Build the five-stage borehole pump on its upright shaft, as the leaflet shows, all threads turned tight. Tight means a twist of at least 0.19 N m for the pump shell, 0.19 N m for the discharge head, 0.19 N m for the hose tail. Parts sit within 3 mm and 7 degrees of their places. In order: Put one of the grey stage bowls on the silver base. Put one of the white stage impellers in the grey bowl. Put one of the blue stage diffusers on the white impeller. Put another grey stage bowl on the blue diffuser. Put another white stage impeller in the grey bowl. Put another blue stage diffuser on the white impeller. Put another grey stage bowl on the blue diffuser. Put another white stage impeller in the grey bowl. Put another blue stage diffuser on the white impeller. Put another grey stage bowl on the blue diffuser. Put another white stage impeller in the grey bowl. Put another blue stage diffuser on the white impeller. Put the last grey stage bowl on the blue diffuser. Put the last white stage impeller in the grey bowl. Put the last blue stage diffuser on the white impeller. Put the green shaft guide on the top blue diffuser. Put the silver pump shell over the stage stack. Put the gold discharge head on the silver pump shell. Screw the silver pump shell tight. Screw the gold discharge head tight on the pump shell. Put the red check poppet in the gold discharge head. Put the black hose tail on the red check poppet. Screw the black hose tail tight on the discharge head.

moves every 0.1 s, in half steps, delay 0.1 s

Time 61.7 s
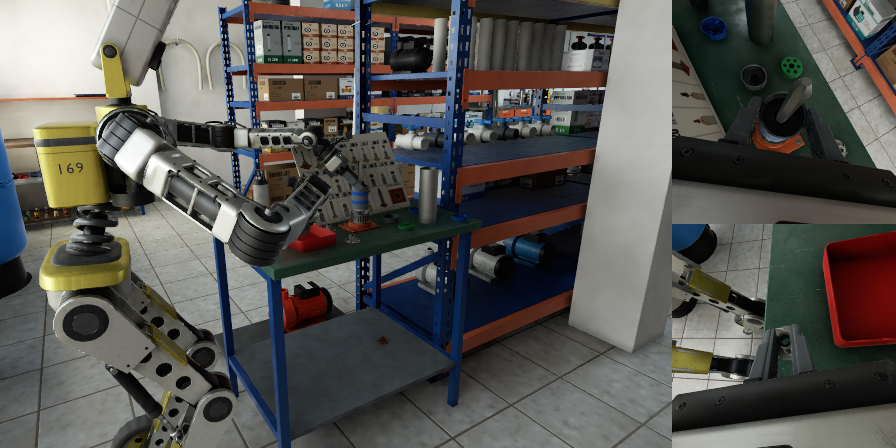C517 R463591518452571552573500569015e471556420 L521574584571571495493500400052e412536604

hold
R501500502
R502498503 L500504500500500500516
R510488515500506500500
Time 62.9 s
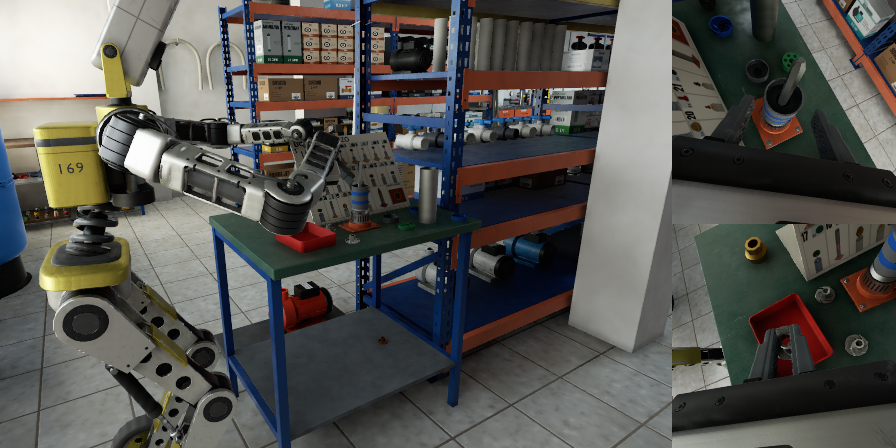C517 R486567547482571568597501526015e481547442 L508566585571571496495500400068e401533612

R570430583502544499500 L377486505501488502500
R570430583500546500500 L373500506501486502500e402488541
R570430580500546500500 L371500507499486503500
R570436580502544499500 L374500519498488504500
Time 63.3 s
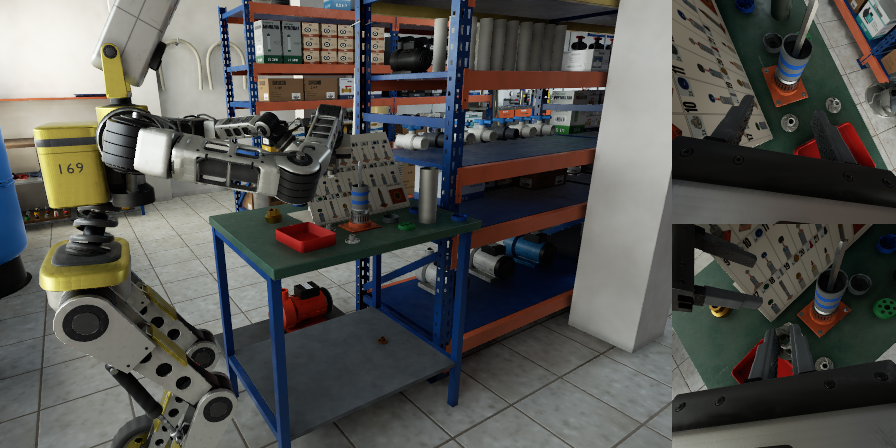C517 R501552565504571570600501493015e483536460 L482564587570571504505500400068e381531621

R570446580501544497500 L384502537499488506500
R568470577499544498500 L414514569498490508500
R564494570499542498500 L446526598498492508500
R553508556500532500500 L479542614499490506500
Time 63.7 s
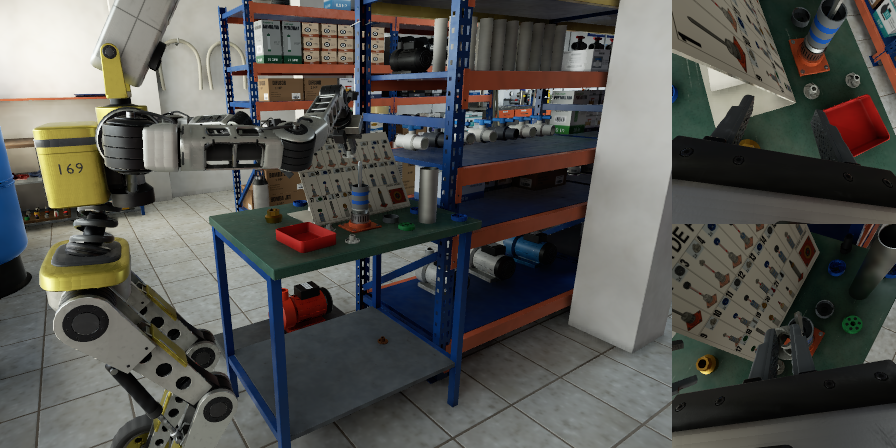C517 R515544581526571565593500463015e478526479 L463566600567574508512500401068e359529623

R537510540502522499500 L499552618499488503500
R521508520502512499500 L509558618499488503500
R509506506499506498500 L509558618501488502500e504506499
L509558615501488502500e510506500
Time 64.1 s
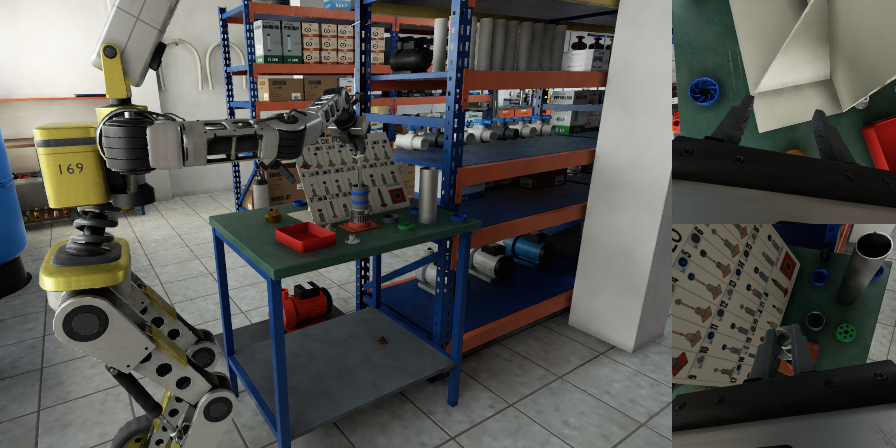C517 R520546586533571562588500453015e474524487 L464578625565575513521500402068e356530623

L509556615500488500500
L510556612500488500500
L510554605500488500500
L507542580500490500500
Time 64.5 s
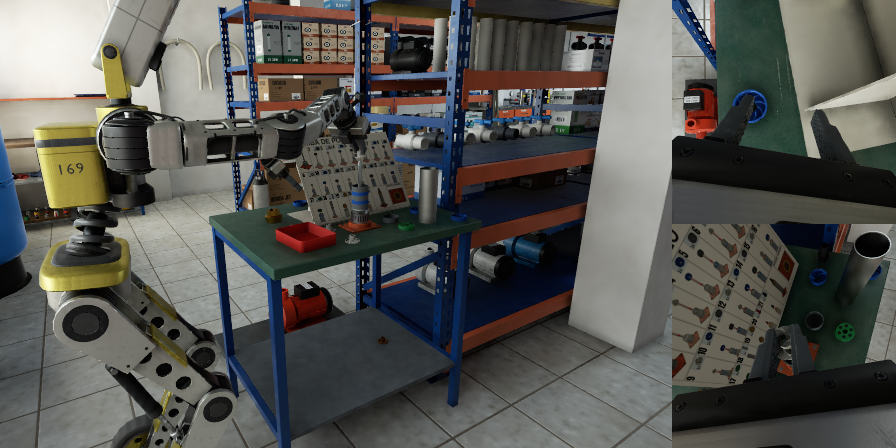C517 R520546586534571562588500453015e474524487 L466590649563575518529499404068e362534623

L506526554
L503512525503496501500
L501504509
hold
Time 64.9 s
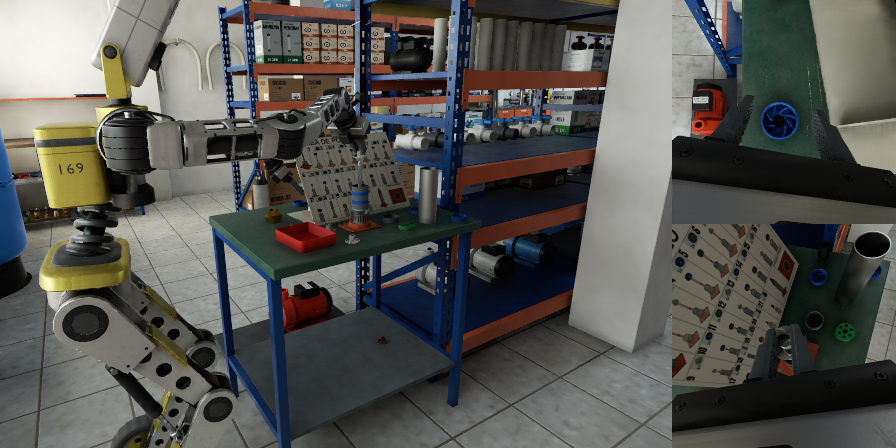C517 R520546586533571562588500453015e474524487 L466593656562575521532500405068e365536622

hold
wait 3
L501498497
hold
hold
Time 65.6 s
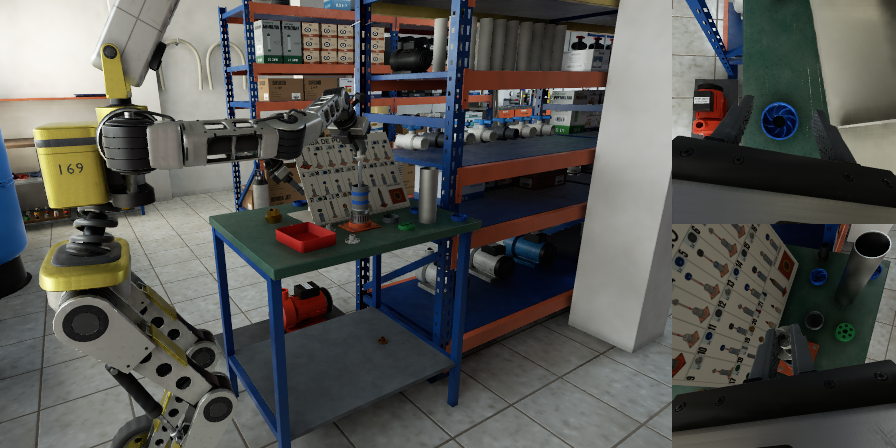C517 R520546586533571562588500453015e474524487 L466593656562575521532500405068e365536622

hold
R500510500 L500512500
R499522498 L500526500
R500530500 L499538498
R500528500 L497538499
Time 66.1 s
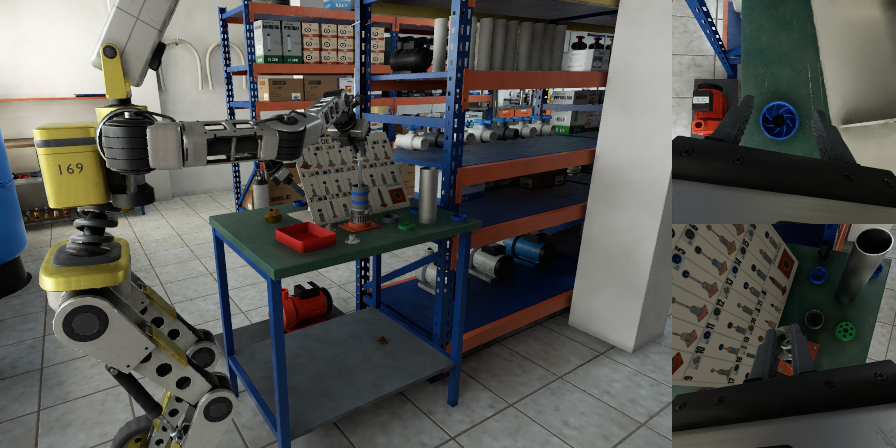C517 R520549586533571562588500453015e475526487 L466597656562575521532500405068e366537622

R498526501 L497534499
R498528501 L500526500
R500534500
R500540500 L501506502498500501481
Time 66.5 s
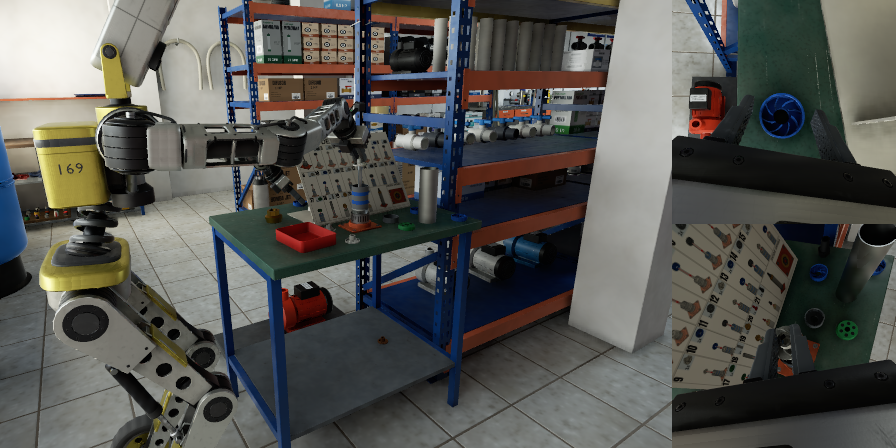C517 R520553586534570563588499453015e475528486 L466603656562575521532500405068e367539621

R500544500
R498542501
R498542501 L500500500
R498544501 L500496500
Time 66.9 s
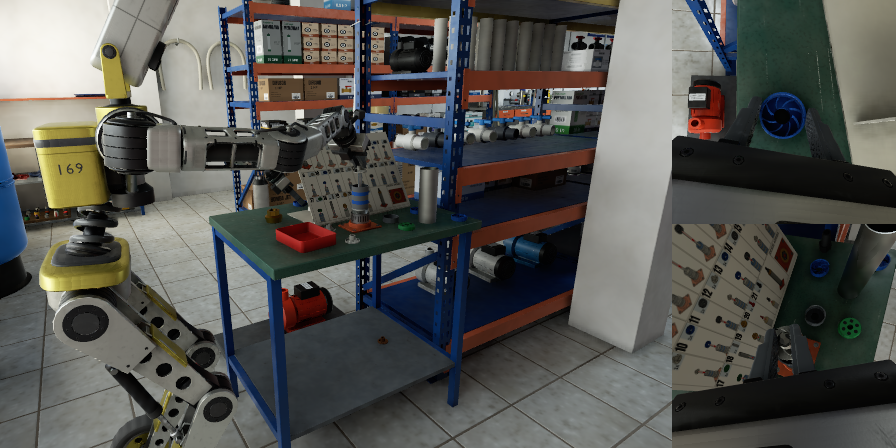C517 R520559586534570563588499453015e475531485 L466603656562576521532500405052e368539621

R500552500 L501478502
R500560500 L501458502
R500560500 L501448502
R498552501 L500454500
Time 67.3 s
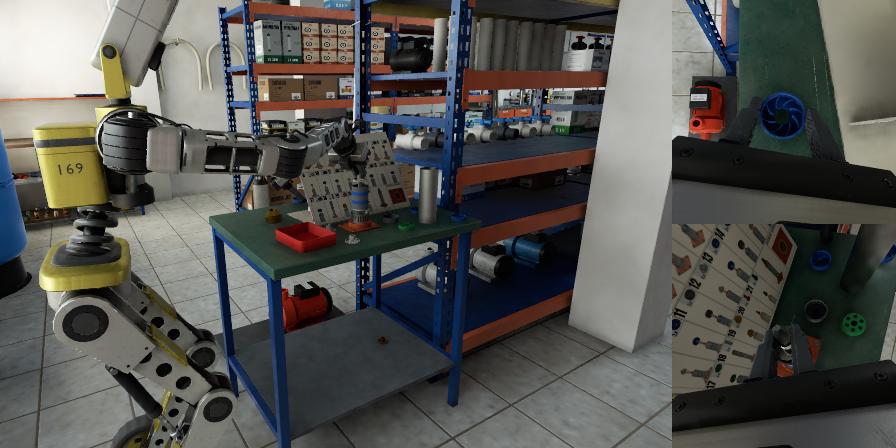C517 R520567586534570563588500453015e474536485 L466597656562576521532500405052e366537622

R498542501 L503472501
R500534500 L503492501
R500532500
R500530500
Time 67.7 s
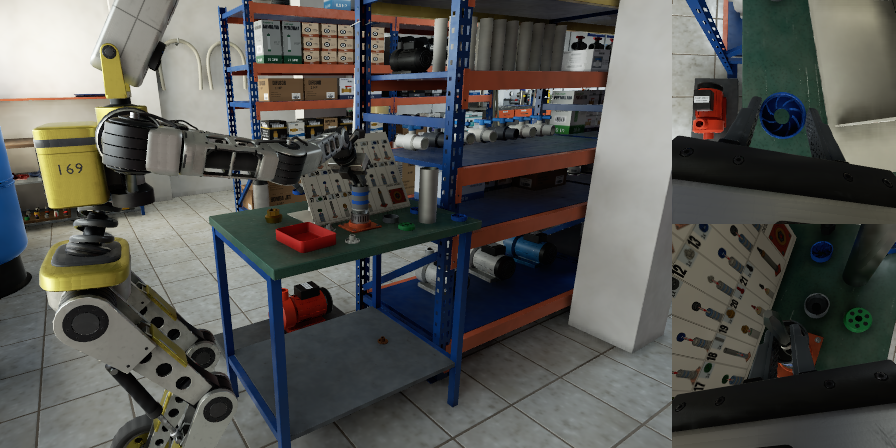C517 R520572586534570563588500453015e474538485 L466592656562576521532500405052e365535622

L501502502
R499530498
hold
hold
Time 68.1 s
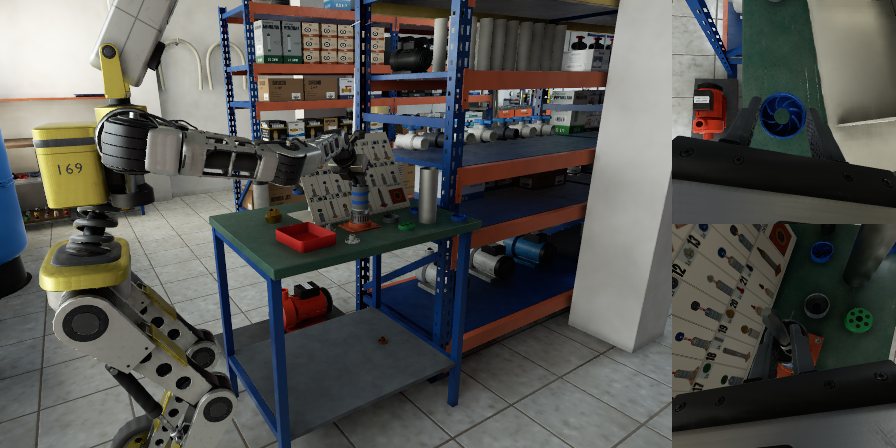C517 R520572586535569564588499453015e474538485 L466592656562576521532500405052e365535622

hold
hold
L501504502
L502506503
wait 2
L503502501
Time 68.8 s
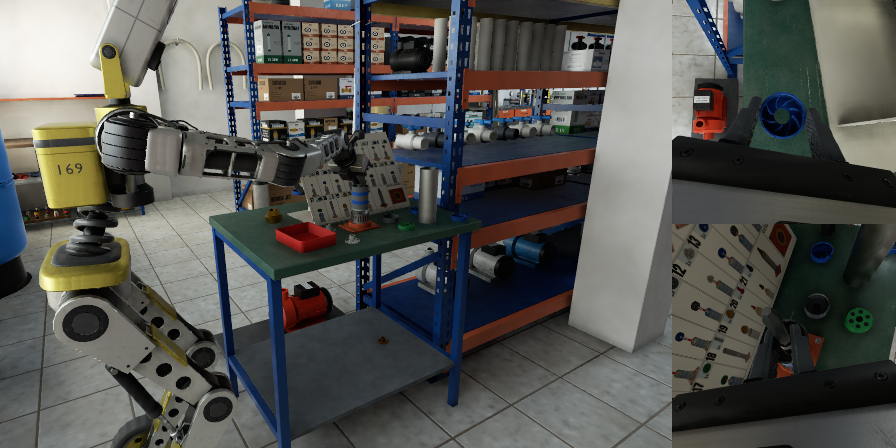C517 R520572586535569564588499453015e474538485 L466592656562576521532500405052e365536622

hold
R498526501 L504490499
R498520501 L509470496
R497512499 L516438491
R499504498 L521406485500502500500
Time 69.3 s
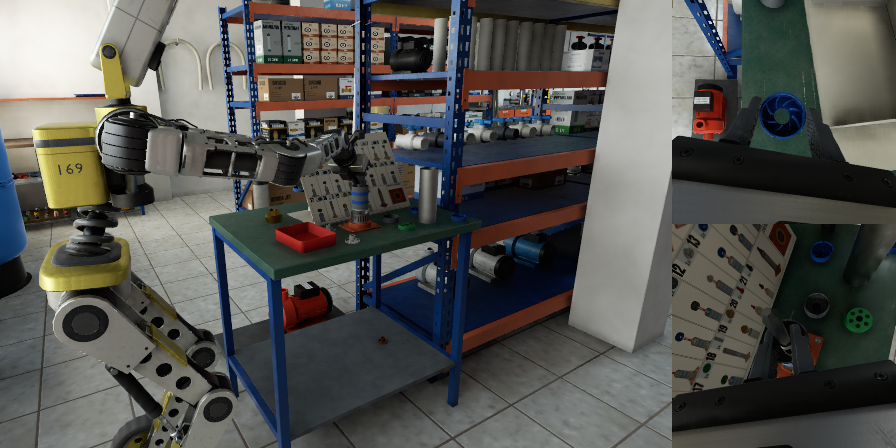C517 R520572586534570563588499453015e474538485 L468585655562576521532500405052e365534622

R497502499 L526384482e512462504
L528376478
R498500501498498501510 L531376474500502500500
R498500501498498501508 L532378473500504500500
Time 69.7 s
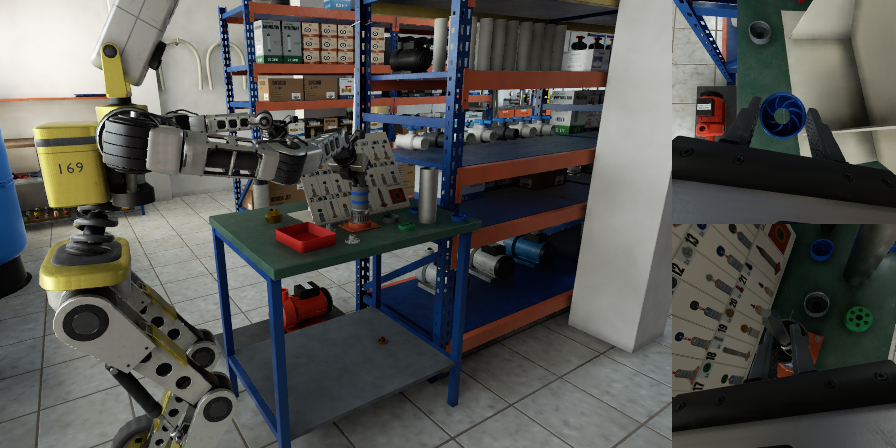C517 R520572586534571562588500453020e474537485 L473560650562576520531500405052e369526623

R498490497 L539382468500510500500
R497474492 L549386459500518500500
R490458475500500500540 L558404440500524500500
R477450450501500502540 L569430420500526500500
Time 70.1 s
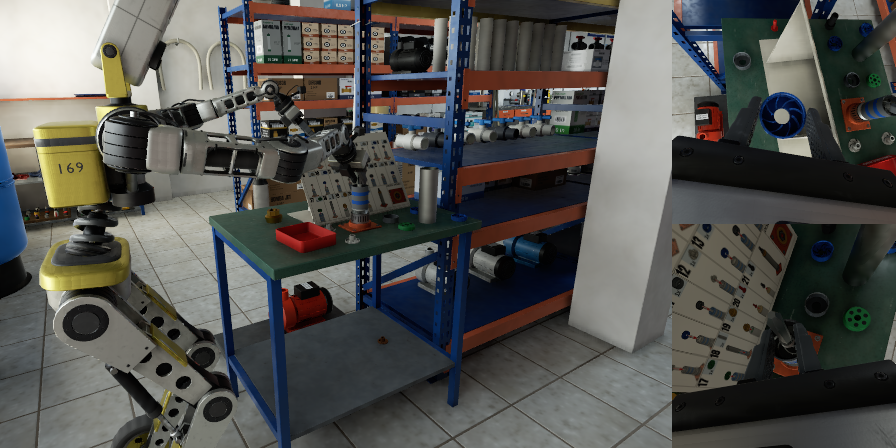C517 R519567584533571562589500454032e476535482 L483536641564576513519500402052e382519621

R472458422498496501537 L573468405500526500500
R470480401497492502500 L571506395500524500500e556494478
R468498391497488502500 L565534394500520500500e542506480
R467504386497488502500 L563544391499518498500
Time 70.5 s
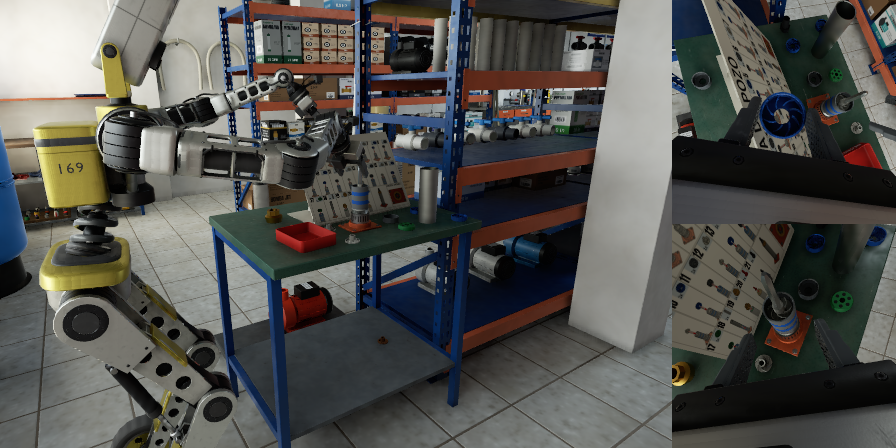C517 R512561565530572563591500458069e483537461 L498535620565576501502500400052e394517616

R469504385495488503500 L563544391499518498500
R470504387495488503500 L562544393500518500500
R470506387495486503500 L561538402500518500500
R468504388495486503500 L559532410500518500500
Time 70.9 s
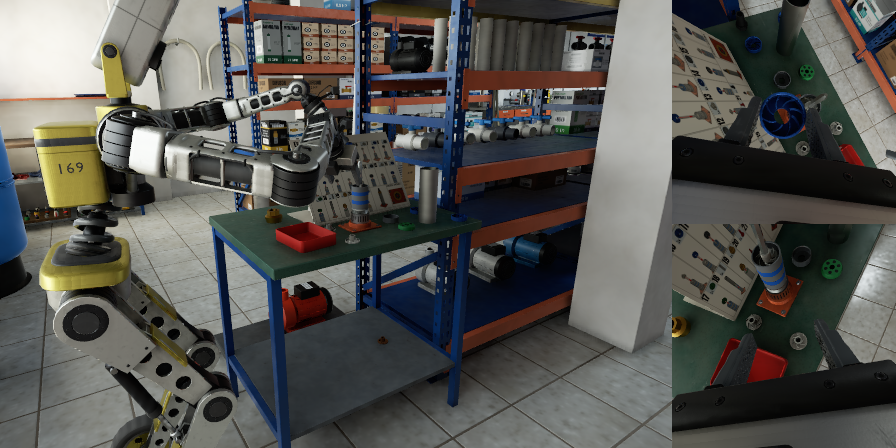C517 R506562541523574563594500466069e483538437 L512544597565576492489500401052e407520609

R470504390494488502500 L552522427501516497500
R470502394496488501500 L539514444501512497500
R476502412497490502500 L525508466500508500500
R483502437497492502500 L511504485
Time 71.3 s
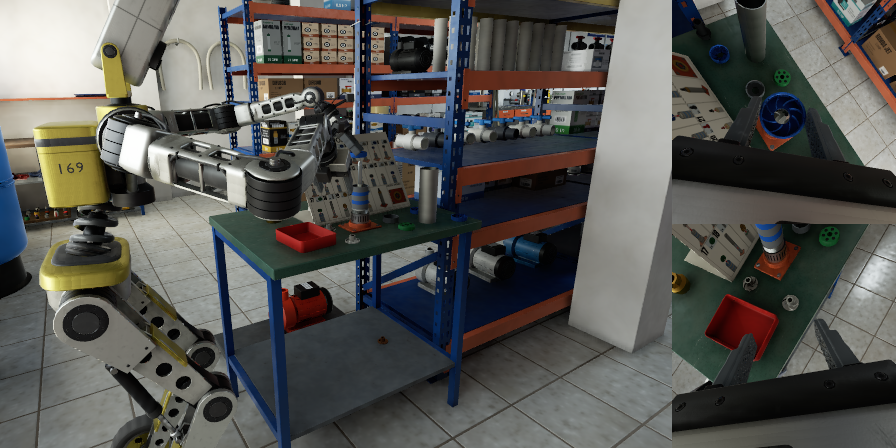C517 R500562519518576563596500473069e476537416 L520547585564576486479500402052e415521602

R489504464
R495502486
hold
hold
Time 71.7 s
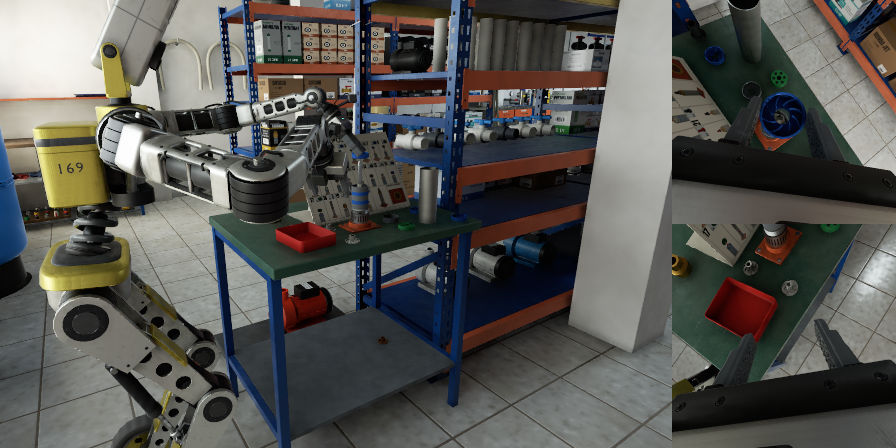C517 R499562514516577562597500475069e474536411 L521548584564576486479500402052e416521601

hold
L500498500
L499496498
hold
hold
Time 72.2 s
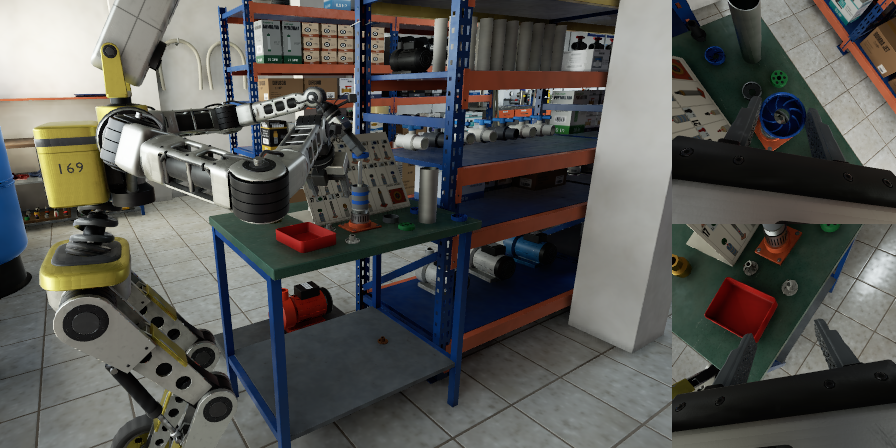C517 R499562514516577562597500475069e474536411 L521547584564576486479500402052e416521601

hold
L500514500
L500530500
R500500500 L500550500
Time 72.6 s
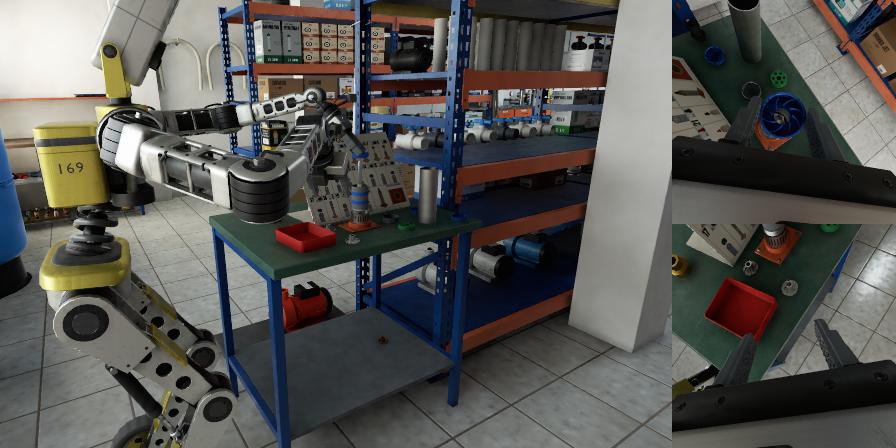C517 R499562514516577562597500475069e474536412 L521549584564576486479500402052e415523602

L500564500
L498572501
L498568501
L500552500
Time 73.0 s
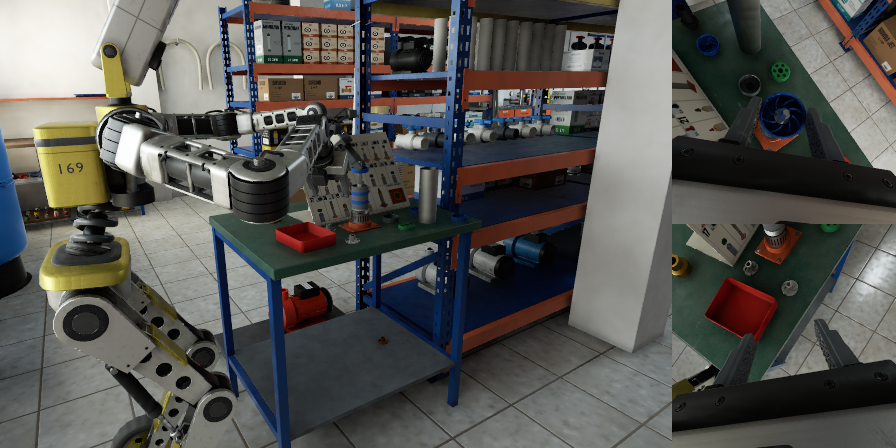C517 R499562514516577562597500475069e474536411 L520562584564576486479500402052e414529602

L500536500
L500524500
L500518500500500500516
L500510500
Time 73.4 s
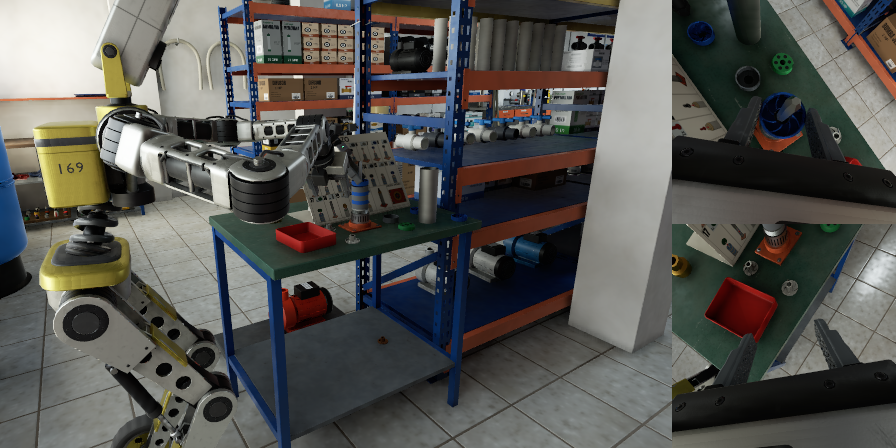C517 R499562514516577562597500475069e474536411 L520570584564576486479500402052e414532602

hold
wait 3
L498498501
L488486504
L475470505
